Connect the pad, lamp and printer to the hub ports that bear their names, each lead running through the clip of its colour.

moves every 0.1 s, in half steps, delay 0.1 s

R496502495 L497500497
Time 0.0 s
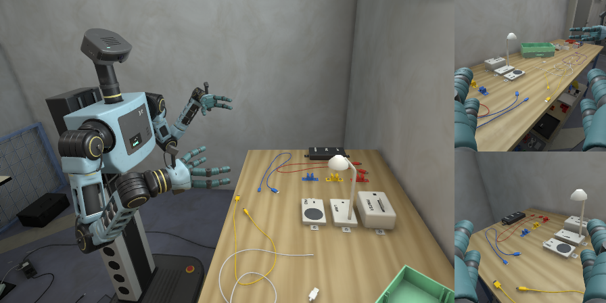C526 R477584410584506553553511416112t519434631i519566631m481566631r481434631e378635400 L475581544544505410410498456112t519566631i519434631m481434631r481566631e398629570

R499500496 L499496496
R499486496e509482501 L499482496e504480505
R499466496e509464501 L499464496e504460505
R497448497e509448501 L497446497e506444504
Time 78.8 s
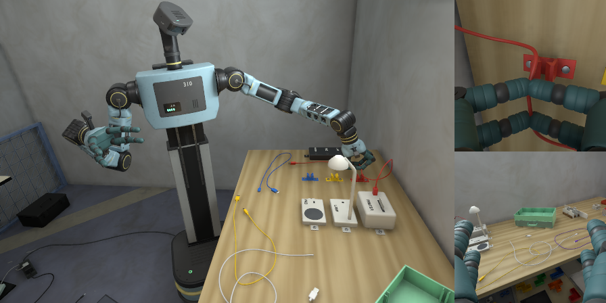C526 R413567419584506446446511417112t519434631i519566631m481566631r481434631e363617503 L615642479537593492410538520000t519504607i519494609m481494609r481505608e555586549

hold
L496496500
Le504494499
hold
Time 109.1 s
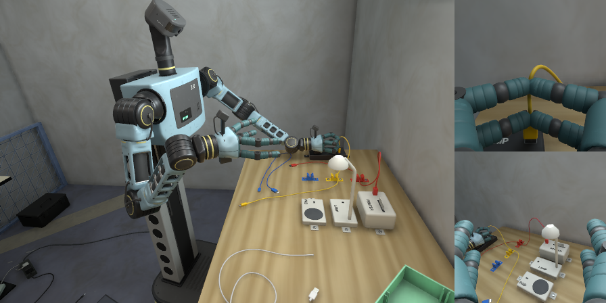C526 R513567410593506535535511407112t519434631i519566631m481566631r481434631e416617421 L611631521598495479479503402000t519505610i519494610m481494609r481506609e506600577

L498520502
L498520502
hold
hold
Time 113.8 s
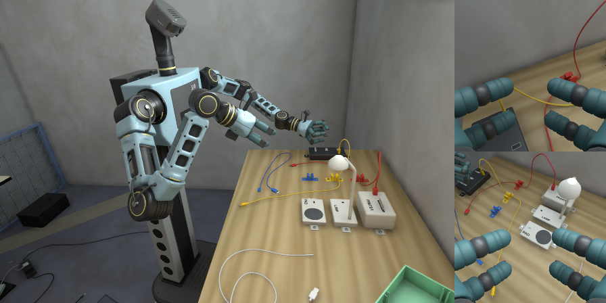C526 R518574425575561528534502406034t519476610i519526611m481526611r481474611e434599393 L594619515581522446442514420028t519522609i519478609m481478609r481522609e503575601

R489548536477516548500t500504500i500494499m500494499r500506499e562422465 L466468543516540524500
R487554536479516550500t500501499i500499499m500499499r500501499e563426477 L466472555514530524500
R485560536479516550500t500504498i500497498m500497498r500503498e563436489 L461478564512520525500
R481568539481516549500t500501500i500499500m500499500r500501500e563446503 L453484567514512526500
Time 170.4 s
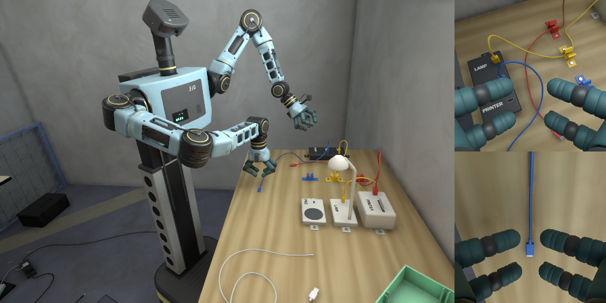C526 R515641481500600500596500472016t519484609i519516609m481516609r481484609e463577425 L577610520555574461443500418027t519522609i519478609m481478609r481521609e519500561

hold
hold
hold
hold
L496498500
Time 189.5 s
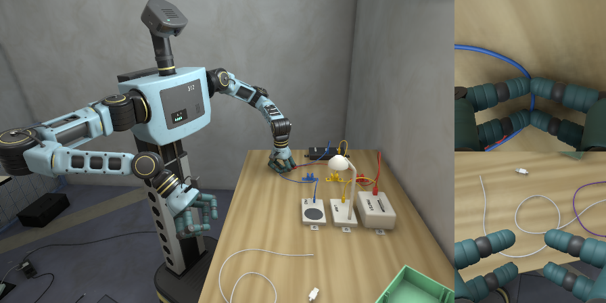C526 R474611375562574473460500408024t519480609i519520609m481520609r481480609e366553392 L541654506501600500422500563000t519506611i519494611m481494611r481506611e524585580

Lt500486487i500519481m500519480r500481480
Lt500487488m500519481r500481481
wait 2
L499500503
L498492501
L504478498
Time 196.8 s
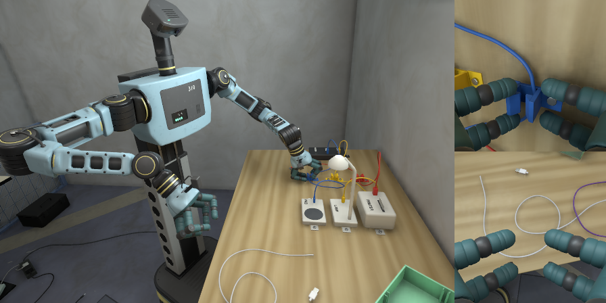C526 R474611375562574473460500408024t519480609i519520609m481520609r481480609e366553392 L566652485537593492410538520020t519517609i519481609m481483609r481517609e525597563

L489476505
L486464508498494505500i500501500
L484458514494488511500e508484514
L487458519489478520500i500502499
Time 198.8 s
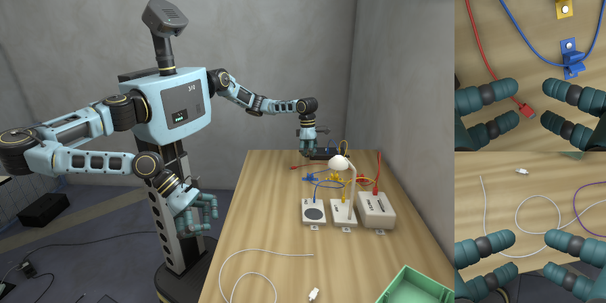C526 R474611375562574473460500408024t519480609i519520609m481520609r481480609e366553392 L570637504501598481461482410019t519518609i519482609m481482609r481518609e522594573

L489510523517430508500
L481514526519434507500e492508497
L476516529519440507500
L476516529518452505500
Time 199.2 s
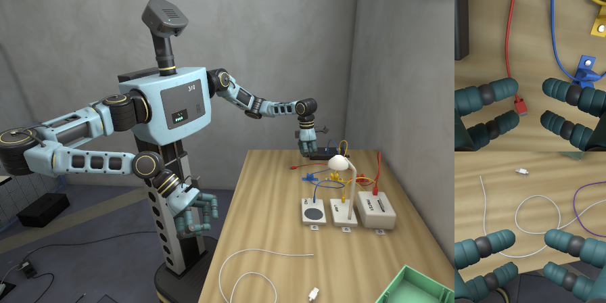C526 R474611375562574473460500408024t519480609i519520609m481520609r481480609e366553392 L569638508501599490500490401019t519518609i519482609m481482609r481518609e520596572

L477514526513466505500
L482508519510480502500
L489504509
L495502504
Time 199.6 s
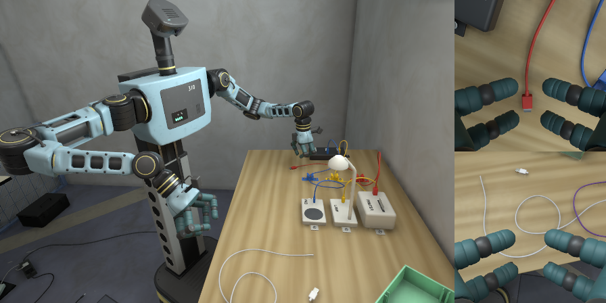C526 R474611375562574473460500408024t519480609i519520609m481520609r481480609e366553392 L565641512500600498524498403019t519518609i519482609m481482609r481518609e519597573

hold
hold
L496512502
L494526501
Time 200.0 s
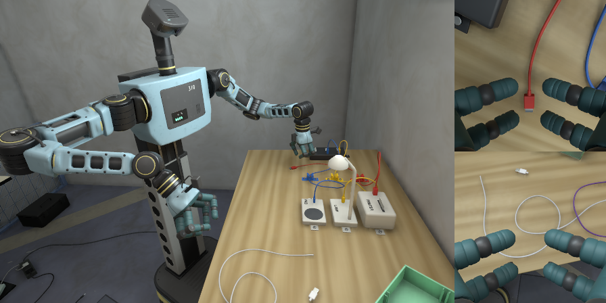C526 R474611375562574473460500408024t519480609i519520609m481520609r481480609e366553392 L565641512500600499525499403019t519518609i519482609m481482609r481518609e519597573

L494544501
L493556499
L494556501
L496550502500500500500
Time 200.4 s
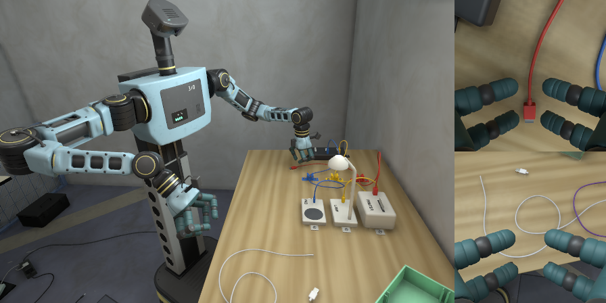C526 R474611375562574473460500408024t519480609i519520609m481520609r481480609e366553392 L564647512500600500525500403019t519518609i519482609m481482609r481518609e517599572

L496534502
L498524501
hold
hold
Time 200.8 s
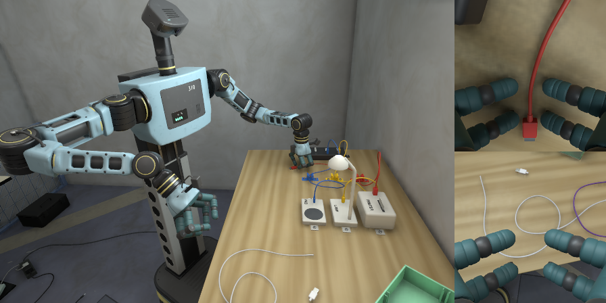C526 R474611375562574473460500408024t519480609i519520609m481520609r481480609e366553392 L564655512500600500525500403019t519518609i519482609m481482609r481518609e515601572

hold
hold
L499500503499500503500t500495500i500505500m500505500r500495500
L499498503500500504500
L499498503500500504500t500495500
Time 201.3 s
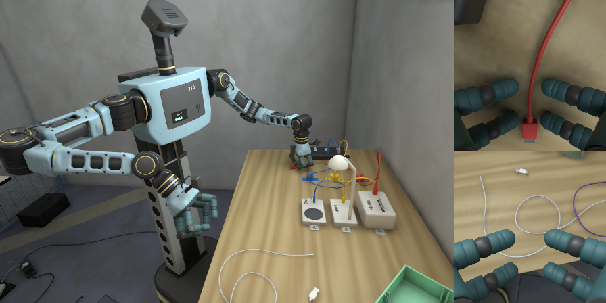C526 R474611375562574473460500408024t519480609i519520609m481520609r481480609e366553392 L564655512499600499525500403015t519516609i519484609m481483609r481516609e515601572

Lt500495500i500505500m500505500r500495500
Lt500495500i500505500m500505500r500495500
Lt500495500r500495500
Lt500495500i500505500m500505500r500495500
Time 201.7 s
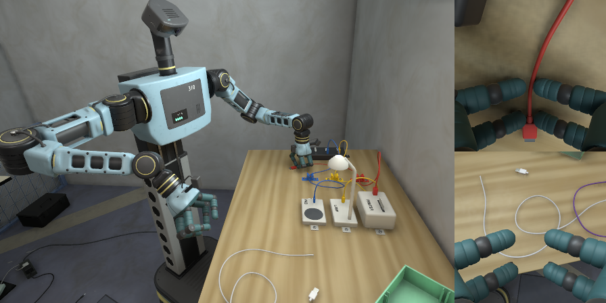C526 R474611375562574473460500408024t519480609i519520609m481520609r481480609e366553392 L564655512498600500525500403004t519509609i519490609m481489609r481511609e516601571

Lt500495500i500505500m500505500r500495500
Lt500495500i500505500m500505500r500495500
Lt500495500i500505500m500499500r500501500
Lt500494499i500506499r500501499
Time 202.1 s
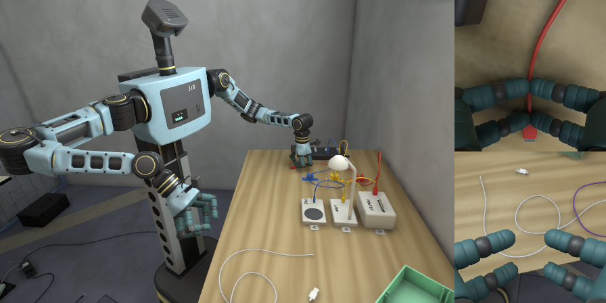C526 R474610375562574473460500408024t519480609i519520609m481520609r481480609e366553392 L564654512498600500525500403000t519506610i519492610m481492610r481507610e516601571

Lt500496497i500505496m500505497r500495497
Lt500496496i500506495m500507497r500494497
Lt500496495i500507494m500507496r500493496
L498502501t500496496i500507495m500505497r500495497
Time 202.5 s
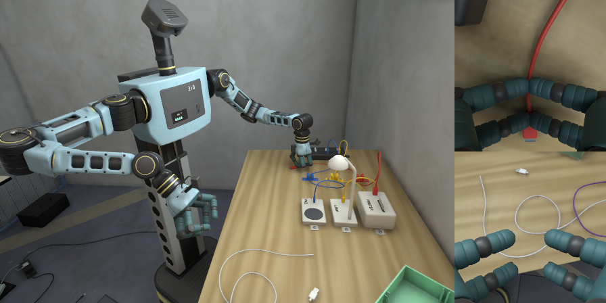C526 R474611375562574473460500408024t519480609i519520609m481520609r481480609e366553392 L564654512498600500525500403000t519505611i519492610m481493609r481506609e516601571

Lm500506497r500494497
Lt500495496i500508495m500506496r500494496
Li500508494m500507496r500493496
L498500501t500494495i500509493m500507495r500493495
L498498501m500508494r500492494
L501492502499502498500i500510493m500509494
L503484503496506495500t500493494i500510492m500509493r500491493
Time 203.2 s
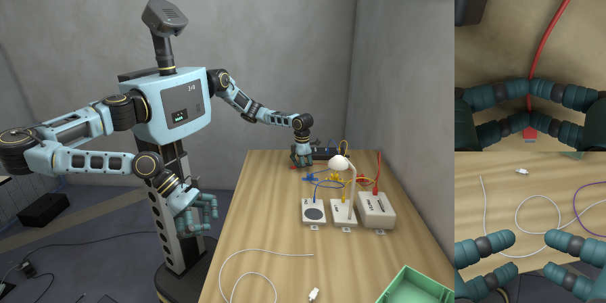C526 R474611375562574473460500408024t519480609i519520609m481520609r481480609e366553392 L564654512497600499525500403000t519505610i519492610m481493609r481506609e516601571

L509476505492510488500i500511492m500510493r500490493
L517472508486518478500i500511491m500510492r500490492
L525470511481524469500t500492494i500512491m500511492r500489492e483474554
L530470513476530463500t500492493i500512490m500511491r500489491
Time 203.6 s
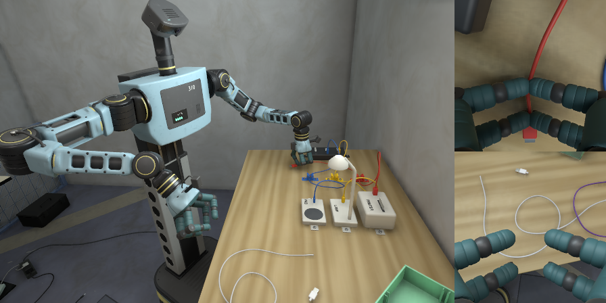C526 R474611375562574473460500408024t519480609i519520609m481520609r481480609e366553392 L565652512501600497521497402000t519505610i519493610m481493609r481506609e515599574

L533470514474534457500i500513490m500512491r500488491
L533468514472538453500t500491493i500513489m500513490r500488490
L531466514472538453500t500491492i500514488m500513489r500487489
L528464518472538453500
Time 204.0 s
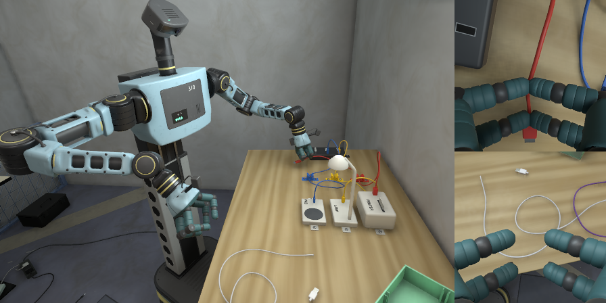C526 R474611375562574473460500408024t519480609i519520609m481520609r481480609e366553392 L571646514523595479499479402000t519505610i519493610m481493609r481506609e510594585

L527464521472538453500t500490492i500515488m500514488r500486488
L525464521474538453500t500490491i500515487m500515487r500486487
L526466523475534450500r500485487
L525466521475530450500t500489491i500516486m500515486r500485486e449486528
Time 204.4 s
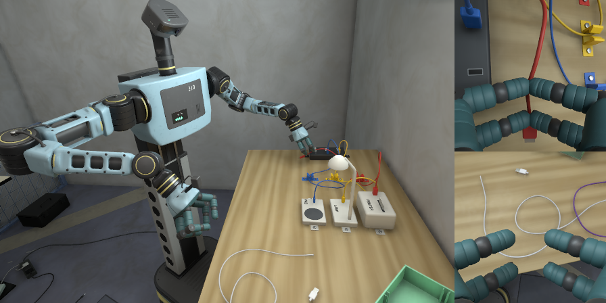C526 R474611375562574473460500408024t519480609i519520609m481520609r481480609e366553392 L576640517540581457470467410000t519505609i519493609m481494609r481506609e499591593

L523468522478524446500t500489490i500516485m500516485r500484485
L520470524481516445500i500517485
L515474524484506441500t500488490i500517484m500517484r500483484
L509476524485498439500t500488489
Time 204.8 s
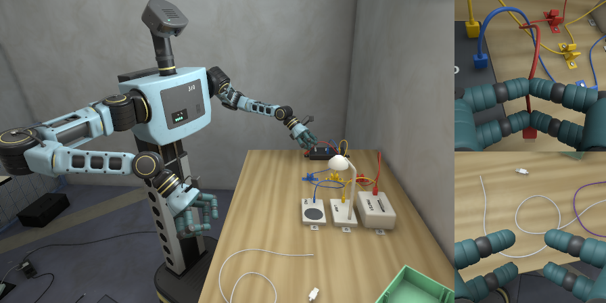C526 R474611375562574473460500408024t519480609i519520609m481520609r481480609e366554392 L581634520553560440447469421000t519505609i519493609m481494609r481506609e491590597

L508478523484492437500i500518483r500483483
L506480523486488436500
L508484523488484440500
L507486521492478444500
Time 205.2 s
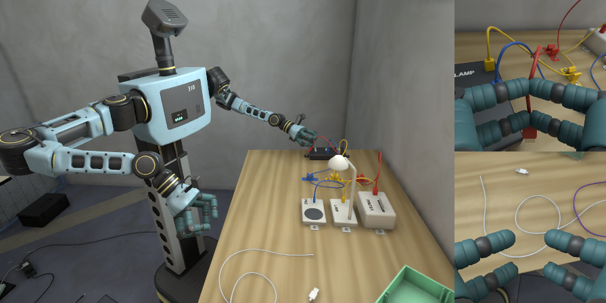C526 R474611375562574473460500408024t519480609i519520609m481520609r481480609e366553392 L583630523569537438440481422000t519504609i519493609m481494609r481506609e485588599

L509490516495468452500
L509494509500458461500
L508498503499452470500
L506500499501452478500
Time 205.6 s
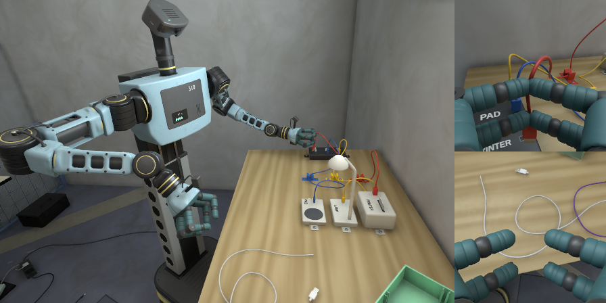C526 R475610375561574473460500408024t519480609i519520609m481520609r481480609e366554392 L586627527586508450450497413000t519504609i519493609m481494609r481506609e477598592

L505502497501458484500
L505504497502468490500
L503504501499480494500
L501502502
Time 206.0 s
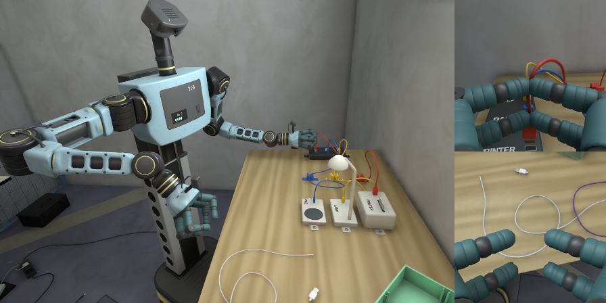C526 R474611375561574473460500408024t519480609i519520609m481520609r481480609e366553392 L587627527596498473473502404000t519504609i519493609m481494609r481506609e465613569

L500500504499496498500
hold
hold
hold
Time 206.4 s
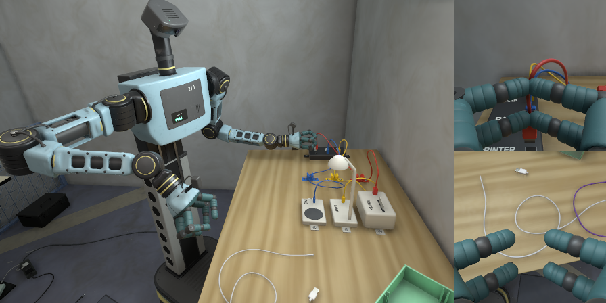C526 R474611375562574473460500408024t519480609i519520609m481520609r481480609e366553392 L587628527597496478478502403000t519504609i519493609m481494609r481506609e464614566

L498500501
L498502501
L498506501
L498508501498500501500
L496510502
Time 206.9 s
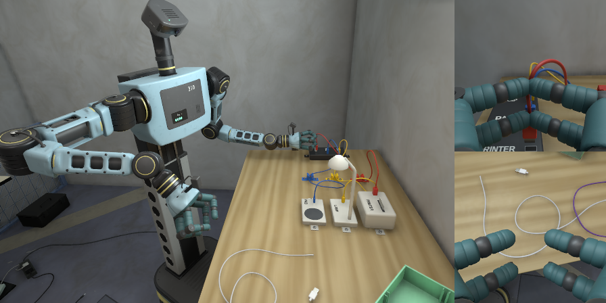C526 R474611375562574473460500408024t519480609i519520609m481520609r481480609e366553392 L587628527597496478478503403000t519504609i519493609m481494609r481506609e464614566

L496512502
L496514502497500499500
L499514503
L499514503
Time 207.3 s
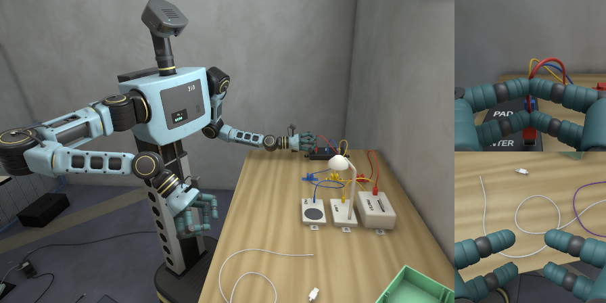C526 R474611375562574473460500408024t519480609i519520609m481520609r481480609e366553392 L587630527597496478478501402000t519504609i519493609m481494609r481506609e465614567

L501514502
L498514501
L498516501
L499518503
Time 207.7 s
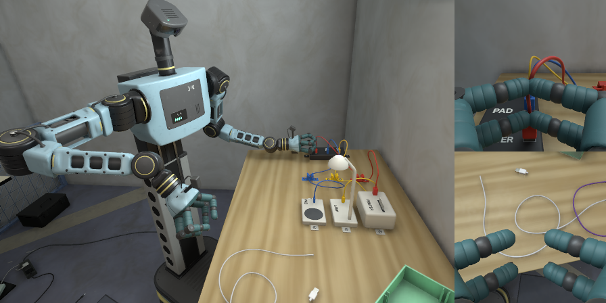C526 R474611375562574473460500408024t519480609i519520609m481520609r481480609e366553392 L587632527597495478478501402000t519504609i519493609m481494609r481506609e467614569

L501520502m500517483
L501522502
L501514502501500502500
hold
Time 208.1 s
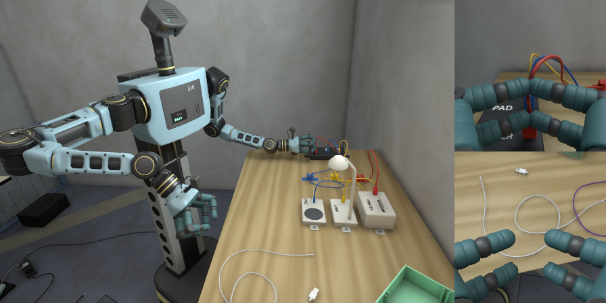C526 R474611375562574473460500408024t519480609i519520609m481520609r481480609e366553392 L587633527597495478478501402000t519504609i519493609m481494609r481505609e467614569

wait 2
L501512502t500491491i500515486m500515486r500485486
L501510502t500501496i500504493m500504493r500497493
L501506502t500512500i500490499m500490499r500511499
L499504503t500516501i500485501m500485500r500516500
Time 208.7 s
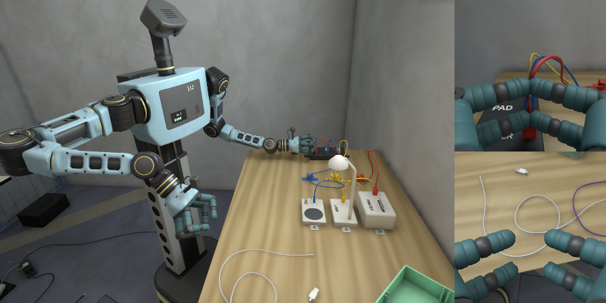C526 R474611375562574473460500408024t519480609i519520609m481520609r481480609e366554392 L587633527597496478478501402000t519505609i519494609m481494609r481506609e467614569

L498502501t500515501i500483502m500483501r500518501
Li500490502m500486502r500516502
Lt500503500m500495501r500506501
Lr500500501
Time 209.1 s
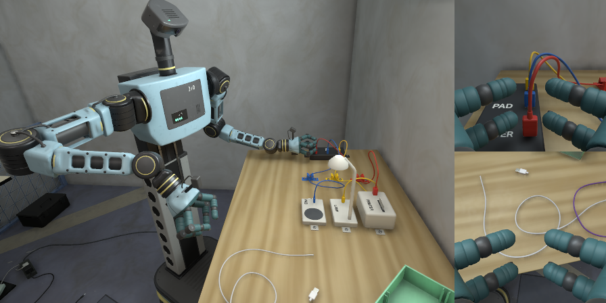C526 R474611375562574473460500408024t519480609i519520609m481520609r481480609e366554392 L587634527597496478478501402026t519521609i519479609m481479609r481522609e467614569

Lm500502500r500497500
hold
L497498503t500510506i500490506m500490506r500509506
L491498504t500513508i500487508m500487508r500513508
L481490507
